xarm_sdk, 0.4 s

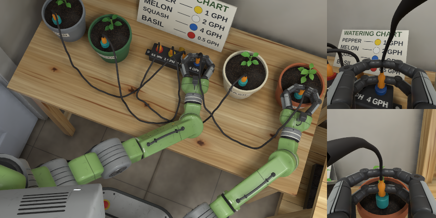R 687 -428 979, 100 3 6, 3 -100 -1, 0, tips 19 -9 129, 18 7 130, -18 12 128, -18 -12 129. L 714 -72 883, 97 24 2, 24 -97 2, 0, tips 19 8 129, 18 -6 130, -18 -12 129, -18 12 129. Base. Camera 102 -175 2226, 27 10 -96, 36 -93 0
right.set_servo_cartesian([687.2, -428.5, 979.2, -10.6, -86.8, -167.7])
right.set_gripper_position(0)
right.move_thumb(19.0, -8.6, 128.7)
right.move_index(18.4, 7.1, 129.7)
right.move_middle(-18.4, 12.0, 128.4)
right.move_ring(-18.4, -11.8, 128.7)
left.set_servo_cartesian([714.3, -72.1, 883.1, 37.4, -88.3, 156.4])
left.set_gripper_position(0)
left.move_thumb(18.5, 7.8, 128.8)
left.move_index(18.4, -5.8, 129.6)
left.move_middle(-18.4, -11.5, 128.5)
left.move_ring(-18.4, 12.2, 128.5)
base.move(0.0, 0.0, 0.0)

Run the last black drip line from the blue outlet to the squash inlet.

right.set_servo_cartesian([686.5, -427.8, 955.9, -24.9, -87.6, -153.4])
right.move_thumb(18.7, 9.3, 116.0)
right.move_index(18.4, -21.4, 106.1)
right.move_middle(-18.4, -14.6, 108.3)
right.move_ring(-18.4, 14.6, 108.4)
left.set_servo_cartesian([712.3, -70.8, 864.2, 39.1, -89.3, 154.7])
left.move_thumb(18.6, -9.8, 115.2)
left.move_index(18.4, 22.0, 105.4)
left.move_middle(-18.4, 14.8, 109.2)
left.move_ring(-18.4, -15.4, 108.5)
base.move(-0.1, -0.1, 0.0)
